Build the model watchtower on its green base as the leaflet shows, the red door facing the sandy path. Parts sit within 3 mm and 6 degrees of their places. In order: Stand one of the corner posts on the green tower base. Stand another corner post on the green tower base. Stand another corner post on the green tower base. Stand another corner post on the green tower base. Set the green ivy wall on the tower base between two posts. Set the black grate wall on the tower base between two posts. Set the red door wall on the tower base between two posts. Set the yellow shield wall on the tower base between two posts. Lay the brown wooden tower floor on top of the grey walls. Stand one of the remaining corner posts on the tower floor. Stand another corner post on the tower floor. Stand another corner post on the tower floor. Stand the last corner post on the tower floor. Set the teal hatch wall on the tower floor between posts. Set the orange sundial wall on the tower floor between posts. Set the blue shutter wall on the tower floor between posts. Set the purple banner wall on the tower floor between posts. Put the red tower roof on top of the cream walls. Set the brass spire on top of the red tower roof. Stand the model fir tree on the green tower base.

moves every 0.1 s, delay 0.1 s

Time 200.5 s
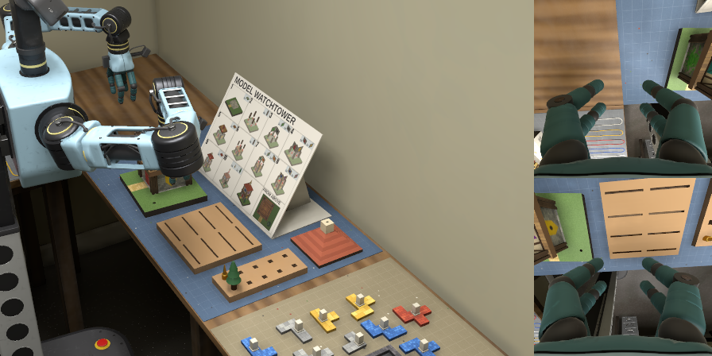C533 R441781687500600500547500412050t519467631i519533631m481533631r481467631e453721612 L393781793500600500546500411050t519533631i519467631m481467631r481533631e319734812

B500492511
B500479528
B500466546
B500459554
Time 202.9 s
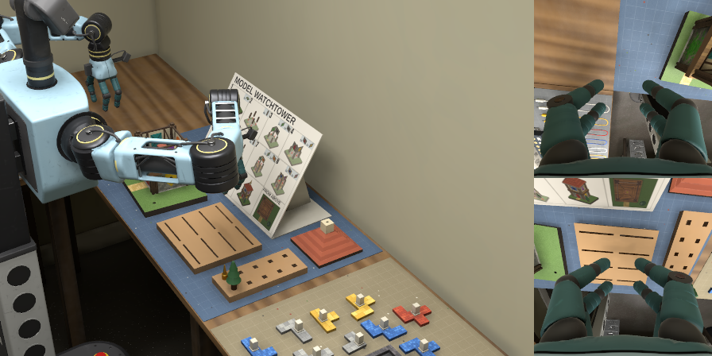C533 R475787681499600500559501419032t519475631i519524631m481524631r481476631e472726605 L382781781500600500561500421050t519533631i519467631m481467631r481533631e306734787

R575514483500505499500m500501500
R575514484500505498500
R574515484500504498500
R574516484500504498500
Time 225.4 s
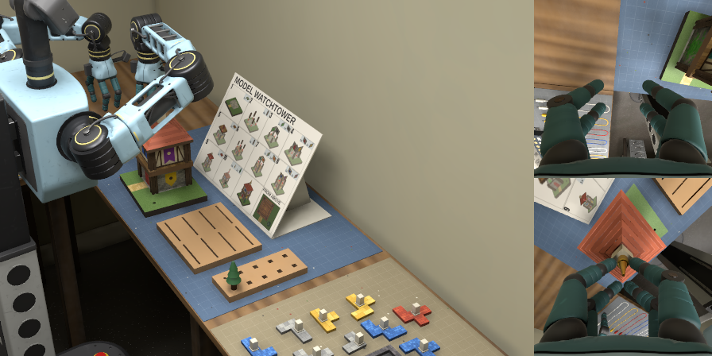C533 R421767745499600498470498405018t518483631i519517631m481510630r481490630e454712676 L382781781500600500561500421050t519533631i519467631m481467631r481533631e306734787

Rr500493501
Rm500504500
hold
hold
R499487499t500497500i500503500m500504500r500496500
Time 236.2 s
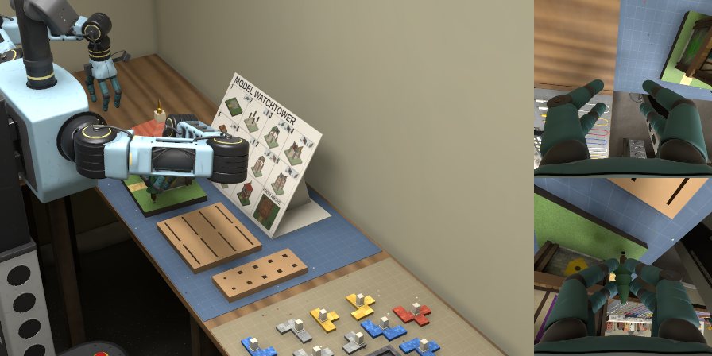C533 R426807712464591523446500416005t519488629i519509629m481516631r481486631e476739632 L382781781500600500561500421050t519533631i519467631m481467631r481533631e306734787

hold
Rt500505498i500492496m500481491r500520491
Rt500498501i500502501m500490496r500510496
R500502499t500494503i500508503m500497499r500504499
R499505499i500508503r500504499
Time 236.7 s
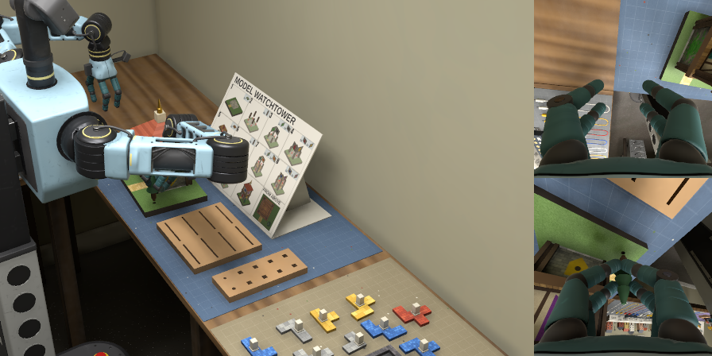C533 R426807712464591523446500416000t519491628i519505627m481515630r481486630e476739632 L382781781500600500561500421050t519533631i519467631m481467631r481533631e306734787

R499507499500500499500t500500501i500501500m500491497r500509497
R499508499t500508496i500489495m500482493r500518492
R500507499t500511494i500484492m500478490r500522489
Rt500508496i500487494
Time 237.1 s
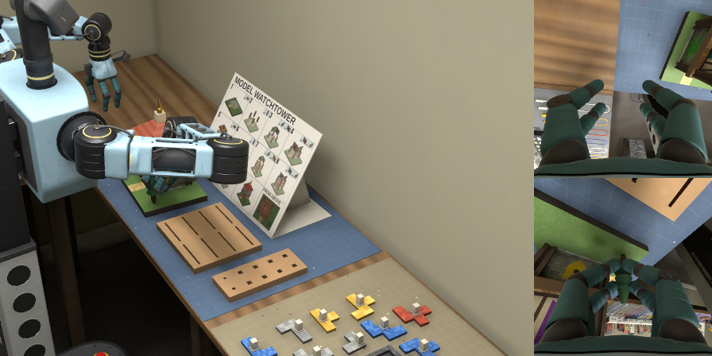C533 R426810712465591523446500416000t519492628i519505627m481515630r481486631e476740633 L382781781500600500561500421050t519533631i519467631m481467631r481533631e306734787

Rt500502499i500496498m500484493r500516493
Rt500495502i500506502m500494498r500506498
Rt500494502i500508503m500497499r500503499
Rt500496502i500506503m500495499r500505499
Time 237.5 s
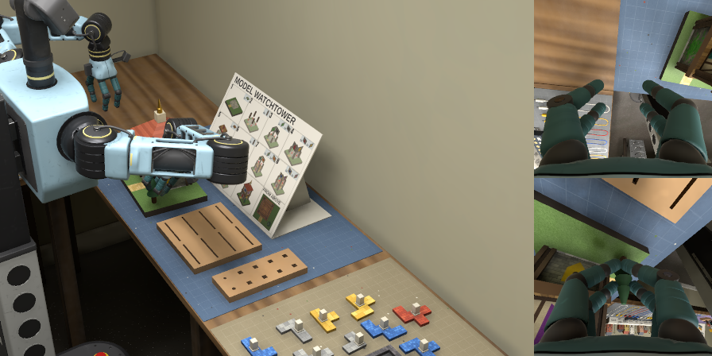C533 R426811712465591523446500416000t519489628i519506627m481516631r481486631e476741633 L382781781500600500561500421050t519533631i519467631m481467631r481533631e306734787

Rt500504499i500495498m500486495r500513495
Rt500511496i500485493m500478491r500521490
Rt500511495i500485492m500478489r500522489
Rt500506497i500491495m500480490r500521490
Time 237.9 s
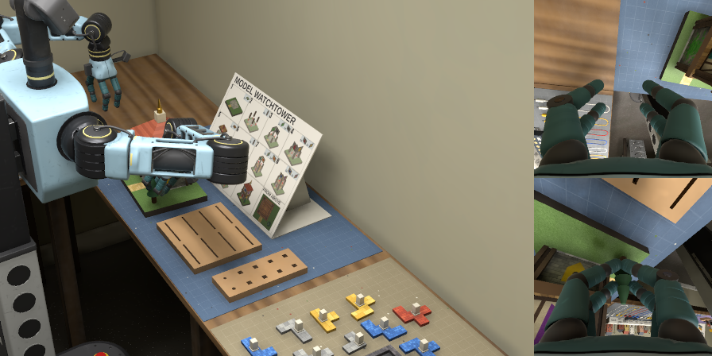C533 R426811712465591523446500416000t519492628i519504626m481515631r481486631e476741633 L382781781500600500561500421050t519533631i519467631m481467631r481533631e306734787

R499501499t500499501i500501501m500490496r500511496
R500503499t500494502i500508503m500497499r500504499
Rt500493502i500509503m500498499r500502499
Rt500491502i500512503m500501500r500498500
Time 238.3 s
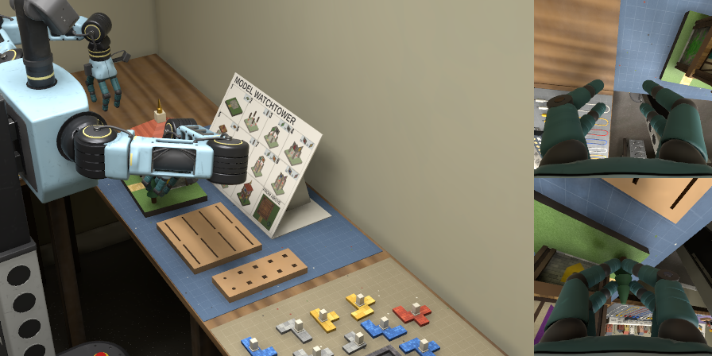C533 R426811713465591523446500416002t519489629i519507628m481516631r481485631e476741633 L382781781500600500561500421050t519533631i519467631m481467631r481533631e306734787

Rt500491501i500513502m500505500r500494500
Rt500492501i500511502m500506500r500493500
Ri500507501
Rt500499500i500503500
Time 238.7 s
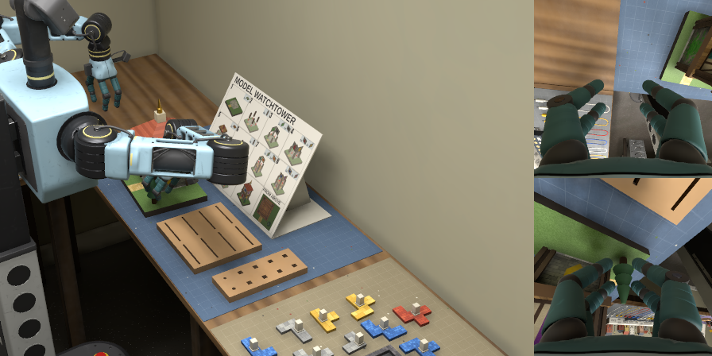C533 R426811713465591523446500416026t519478631i519521631m481520631r481480631e476741633 L382781781500600500561500421050t519533631i519467631m481467631r481533631e306734787

Ri500501500r500499500
hold
hold
R499488499t500492500i500508500m500508500r500492500
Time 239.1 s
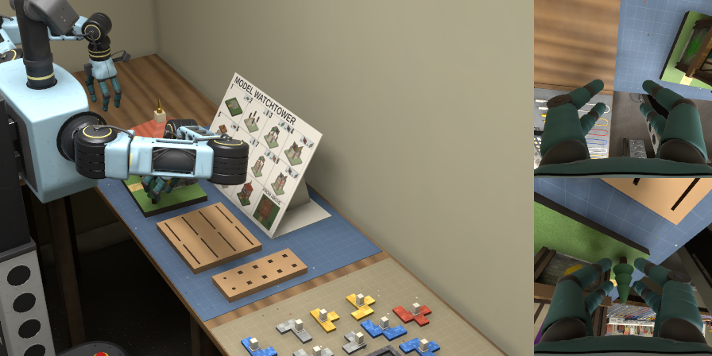C533 R426811713465591523446500416028t519478631i519522631m481522631r481478631e476741633 L382781781500600500561500421050t519533631i519467631m481467631r481533631e306734787

R499477498t500489500i500511500m500511500r500489500
R500467498e502482494
R503463495499500499500
R511459488497500495500
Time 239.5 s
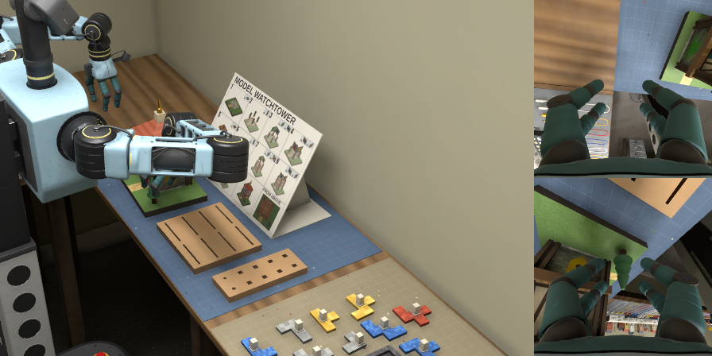C533 R426805712465591523446501416047t519468631i519532631m481532631r481469631e477739632 L382781781500600500561500421050t519533631i519467631m481467631r481533631e306734787

R520457481494500490500
R527457474490500486500
R532459470488500483500
R534462467486500481500
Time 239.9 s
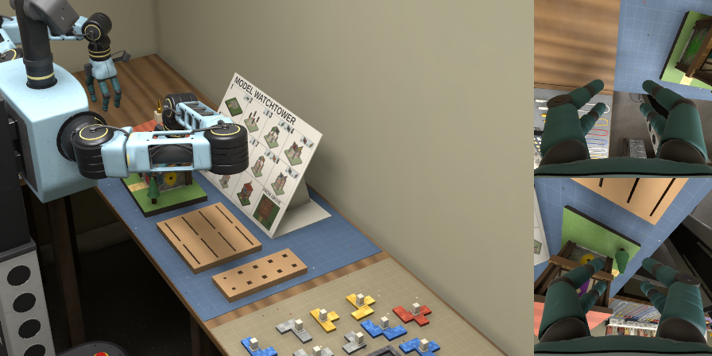C533 R432793707474595517446501416050t519467631i519533631m481533631r481467631e477731629 L382781781500600500561500421050t519533631i519467631m481467631r481533631e306734787

R537465465486500480500
R537470465488500482500
R536477466490500485500
R529488472493500490500
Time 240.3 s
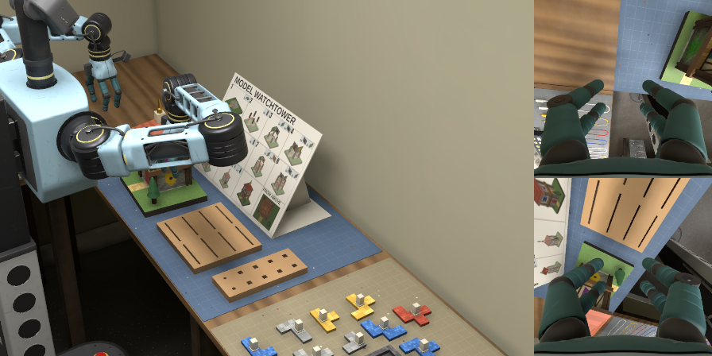C533 R444782697494600505446501416050t519467631i519533631m481533631r481467631e475722624 L382782781500600500561500421050t519533631i519467631m481467631r481533631e306734787

R521497479
R512502487
hold
hold
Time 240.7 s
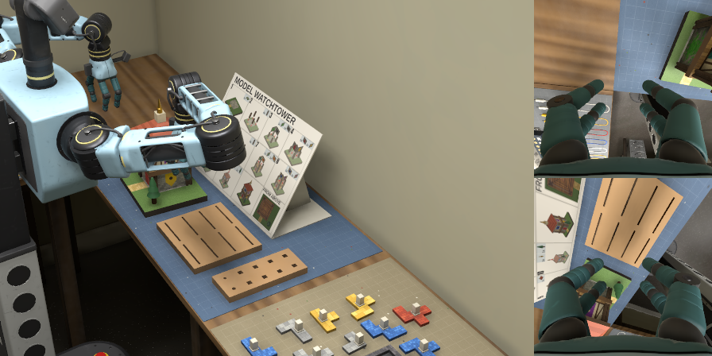C533 R450781691500600501446501416050t519467631i519533631m481533631r481467631e475721619 L382781781500600500561500421050t519533631i519467631m481467631r481533631e306734787

hold
hold
hold
R500500499
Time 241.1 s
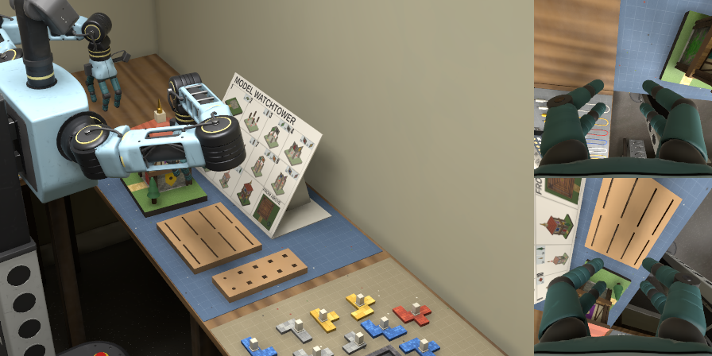C533 R451781691500600500446501416050t519467631i519533631m481533631r481467631e474721618 L382781781500600500561500421050t519533631i519467631m481467631r481533631e306734787

hold
hold
hold
hold
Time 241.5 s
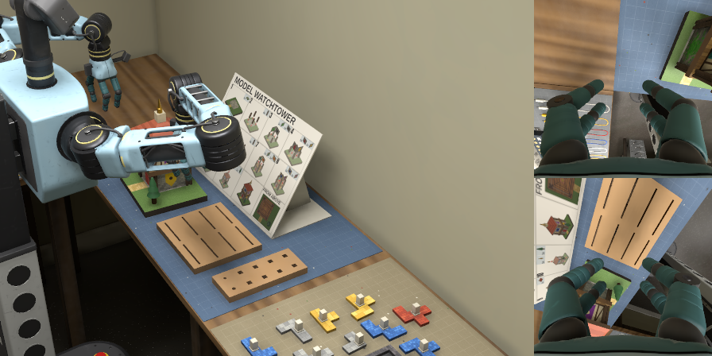C533 R451781691500600500446500416050t519467631i519533631m481533631r481467631e474721618 L382781781500600500561500421050t519533631i519467631m481467631r481533631e306734787

done
